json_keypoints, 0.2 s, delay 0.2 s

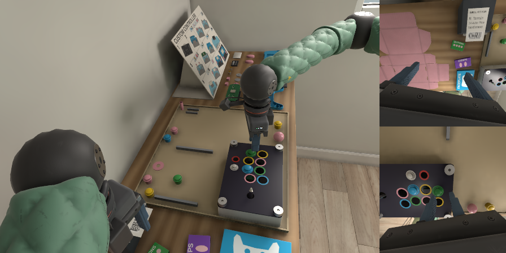R 697 -79 889, 0 0 -100, 50 -87 0, 32. L 742 394 1043, 0 0 -100, 0 -100 0, 110. Base. Camera 514 461 1447, 46 -60 -65, -84 -52 -11
{"right": {"points": [696.4, -79.5, 1008.7, 683.8, -56.9, 888.7, 709.5, -101.7, 888.7]}, "left": {"points": [741.9, 394.5, 1162.8, 741.7, 329.3, 1042.9, 741.6, 459.3, 1042.7]}, "base": [0.0, 0.0, 0.000]}

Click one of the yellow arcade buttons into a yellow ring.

{"right": {"points": [688.4, -156.9, 1015.8, 675.9, -134.0, 895.8, 701.5, -178.9, 895.7]}, "left": {"points": [741.8, 393.3, 1163.3, 741.5, 328.2, 1043.3, 741.4, 458.2, 1043.2]}, "base": [0.1, 0.1, 0.001]}
